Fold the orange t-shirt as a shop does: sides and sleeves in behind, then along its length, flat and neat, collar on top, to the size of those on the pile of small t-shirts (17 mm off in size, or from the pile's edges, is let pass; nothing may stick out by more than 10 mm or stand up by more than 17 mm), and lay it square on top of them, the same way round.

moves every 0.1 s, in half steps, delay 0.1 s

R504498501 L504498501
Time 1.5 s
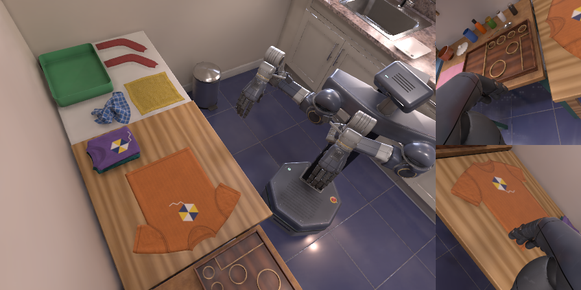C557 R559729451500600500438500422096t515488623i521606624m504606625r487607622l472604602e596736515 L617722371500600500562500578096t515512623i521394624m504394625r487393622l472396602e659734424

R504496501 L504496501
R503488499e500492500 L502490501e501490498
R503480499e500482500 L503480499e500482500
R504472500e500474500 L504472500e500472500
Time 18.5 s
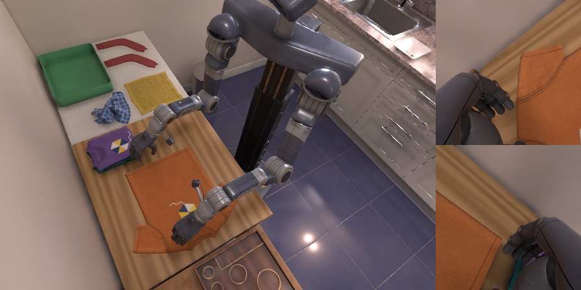C557 R445765401500600501416501446049t515515624i521578626m504579625r488580622l473582609e510746473 L494765322501600501585499553045t515482624i521423625m504421625r488420622l473418609e581731375

R484538485 L485540484
R484538485 L484538485t500501500
R485536488 L487536484
R489532489 L488532487
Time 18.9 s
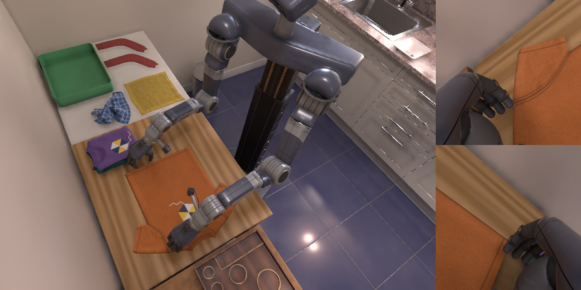C557 R440776398500600501416500447050t515514624i521579626m504579625r488580622l473582609e509746472 L490776317501600501585499553050t515486624i521421625m504421625r488420622l473418609e577729373

R489530489 L489528489
R491526490 L491526490
R492520493 L493520491
R497512497 L498510495
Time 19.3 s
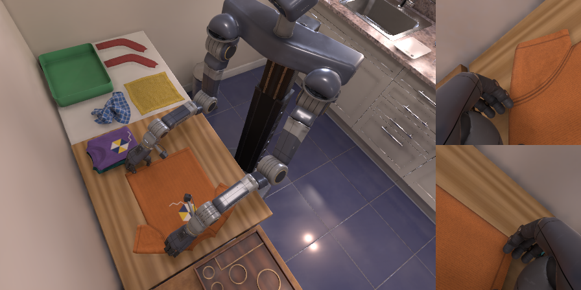C557 R438782395500600500415500447050t515514624i521579626m504579625r488580622l473582609e507745470 L487782315500600501585499553050t515486624i521421625m504421625r488420622l473418609e574726372

hold
hold
hold
hold
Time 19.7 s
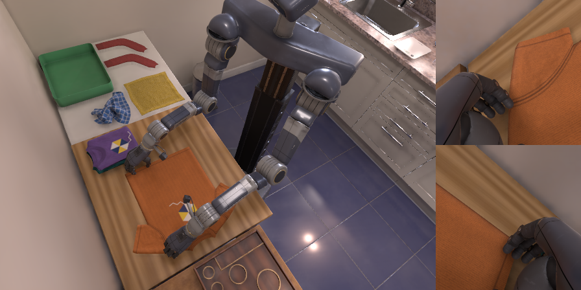C557 R438782395500600500415500447050t515514624i521579626m504579625r488580622l473582609e507745470 L487782315500600500585500553050t515486624i521421625m504421625r488420622l473418609e573726372

hold
L499500502
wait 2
L501498503
hold
L501498503
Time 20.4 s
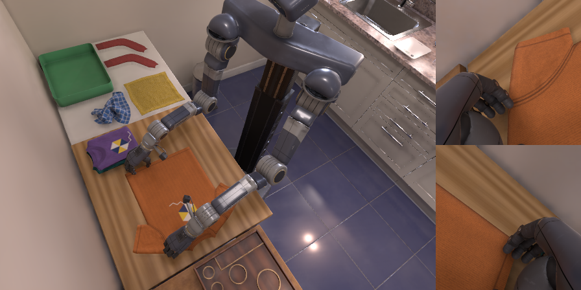C557 R438782395500600500415500447050t515514624i521579626m504579625r488580622l473582609e507745470 L487782315500600500585500553050t515486624i521421625m504421625r488420622l473418609e573726372

R502500501 L501500503
R500504500 L501504503
R499508502 L502508501
R501510503 L502510501
R502514501 L501512503
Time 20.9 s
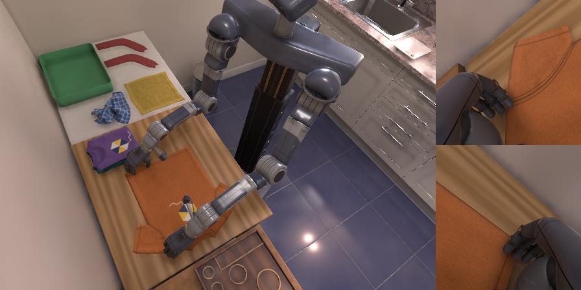C557 R438784395500600500415500447050t515514624i521579626m504579625r488580622l473582609e507745470 L487784315500600500585500553050t515486624i521421625m504421625r488420622l473418609e573726372

R502514501 L501512503
R502512501 L502510501
R502508501 L502508501
R502506501 L501506503
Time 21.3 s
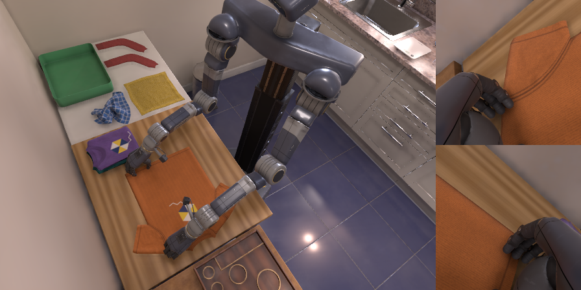C557 R438787395500600500415500447050t515514624i521579626m504579625r488580622l473582609e508745471 L487787315500600500585500553050t515486624i521421625m504421625r488420622l473418609e572726372

hold
Rt500501500i500501500m500501500 Lm500499500
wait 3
Li500500501
R501506503 L502504501
R501508503i501501500 L502506501
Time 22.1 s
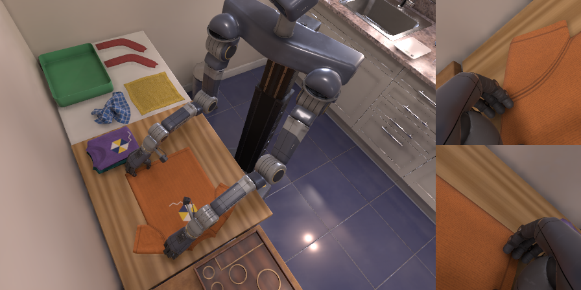C557 R438787395500600500415500447050t515514624i521579625m504579625r488580622l473582609e508745471 L487787315500600500585500553050t515486624i521421625m504421625r488420622l473418609e572725372

R501510503m500501501 L504508501
Ri500502500 Li500498500
Rt500502500i500502500
Li501498500
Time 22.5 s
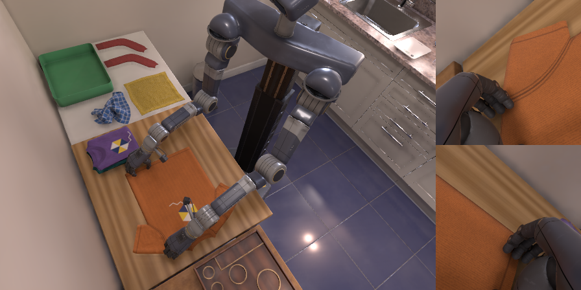C557 R438787395499600500415499447051t515514624i521579625m504579625r488580622l473582609e508745471 L487787315500600500585500553050t515486624i521421626m504421625r488420622l473418609e572725372

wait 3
Ri500501500m500500501r500499500 Li500500499r500501500l500501500
R501506503t500506500i500495500m500495500r500495500l500495500 L503506503t500495500i500505500m500505500r500505500l500505500
R501504503t500505500 L503504503
Rt500505500i500495500m500495500r500495500 Lr500505500l500505500
R503504503t500505500i500495500m500495500r500495500l500495500 Lt500496500i500505500m500505500r500505500l500505500
Ri500495500m500495500r500495500l500495500 Lt500496500i500506500m500505500r500505500l500505500
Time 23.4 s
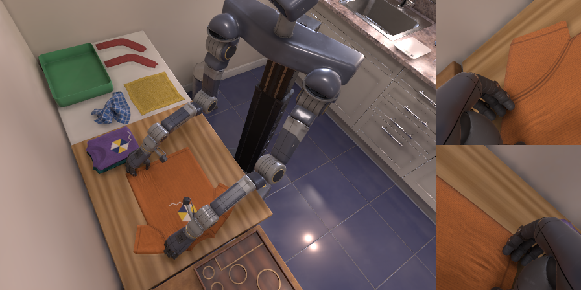C557 R437787395500600500416500447043t515517624i521575625m504575625r488575622l473577609e508745471 L486787315500600500585500553043t515482624i521425626m504425625r488424622l473423609e572725372

Rt500505500i500495500m500495500r500495500l500495500 Lt500496500m500505500r500505500l500505500
Rt500505500i500495500m500495500r500495500l500495500 Lt500496500i500506500m500505500r500505500l500505500
Rt500505500i500495500m500495500r500495500l500495500 Lt500495500i500506500m500505500r500505500l500505500
Rt500505500i500495500m500495500r500495500l500495500 Lt500495500i500506500m500505500r500505500l500505500
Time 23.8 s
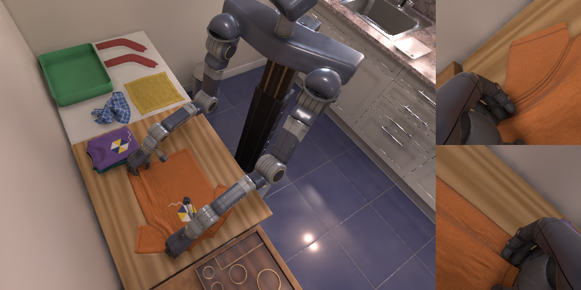C557 R438787395500600500415500447033t515521625i521569625m504568625r488568622l472571609e508745471 L487787315500600500585500553033t515479624i521431626m504431625r488431622l472430609e572725372

Rt500506500i500495500m500495500r500495500l500495500 Lt500495500i500506500m500505500r500505500l500505500
Rt500506500i500495500m500495500r500495500l500495500 Lt500495500i500506500m500505500r500505500l500505500
Rt500507500i500495500m500495500r500495500l500495500 Lt500494500i500506500m500505500r500505500l500505500
Rt500507499i500495500m500495500r500495500l500495500 Lt500494500i500507500m500505500r500505500l500505500
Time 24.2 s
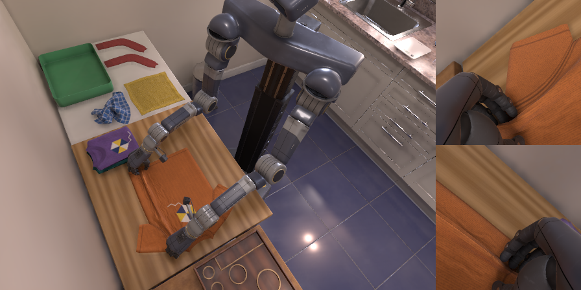C557 R438787395500600500415500447022t515526625i521563625m504562625r488562622l472564609e508745471 L487787315500600500585500553022t515474625i521437626m504438625r488437622l472436609e572725372

Rt500507499i500495500m500495500r500495500l500495500 Lt500494500i500507500m500505500r500505500l500505500
Rt500507499i500495500m500495500r500494500l500495500 Lt500494500i500507500m500505500r500505500l500505500
Rt500505500i500494500m500495500r500494500l500495500 Lt500494500i500507499m500505500r500505500l500505500
Rt500504500i500494500m500495500r500494500l500495500 Lt500494500i500508499m500505500r500505500l500505500
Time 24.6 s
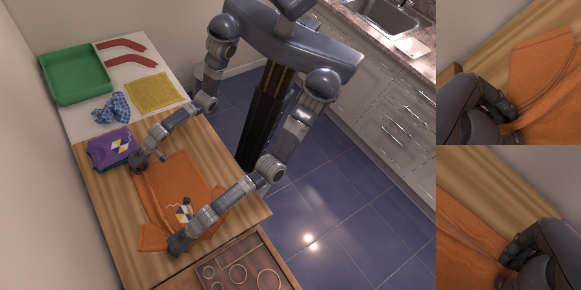C557 R438787395500600500416500447009t515533624i521558626m504556625r488556622l472558609e508745471 L486787315500600500585500553009t515468625i521445626m504444625r488443622l472442609e572725372

Rt500504500i500494500m500495500r500494500l500494500 Lt500493500i500507499m500505500r500505500l500506500
Rt500505500i500494499m500495500r500494500l500494500 Lt500492500i499506499m500505500r500506500l500506500
Rt500506500i500493499m500495500l501495500 Lt500496499m500506500r500506500l501505500
Rt500507500m500495500 Lt500494498i499503499m500504499
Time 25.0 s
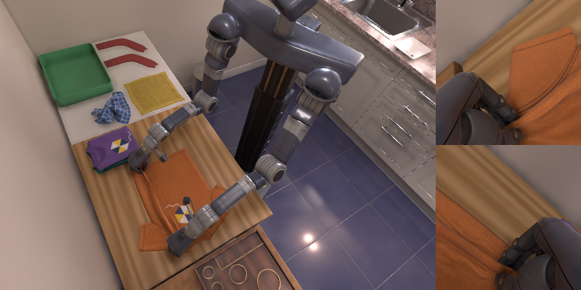C557 R438787395500600500415500447002t515535625i521552626m504551626r488549622l472551609e508745471 L487787315500600500585500553002t515465626i522449626m504447626r488450622l472449609e572725372

Rt501509497m500497499 Lt501480494i499509497m500505497
Rt502523491i498487495m501493496 L504506501t503468488i498515494m500507496
Rt504535484i497481491m501490494 Lt504460481i498520490m501510494
Rt505538482i498480490m501489494 Lt504460481
